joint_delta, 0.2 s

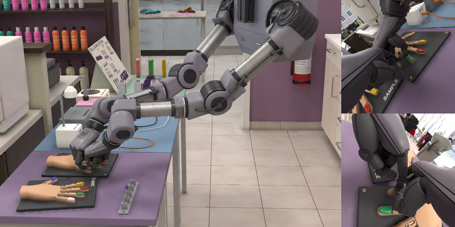R joints 43 -15 39 7 -46 -26, 684 -49 25, 4 5 -100, 86 51 6, 2, tips 15 33 109, 22 56 110, 5 45 63, -12 42 56, -28 40 51. L joints 39 -16 51 20 -62 -44, 642 13 39, -1 -12 -99, -67 74 -8, 0, tips 27 -83 88, 26 -110 121, 5 -41 64, -11 -37 59, -27 -37 55. Torso joints 498. Base. Camera 910 1621 739, -29 -91 -30, -95 32 -2

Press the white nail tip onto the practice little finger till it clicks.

R500500498500502500499t503511495i499489493m500500501r500500500l500500501 L500501498504499494500t500500500i500499500m500501500r500500500l500500500 B500500500
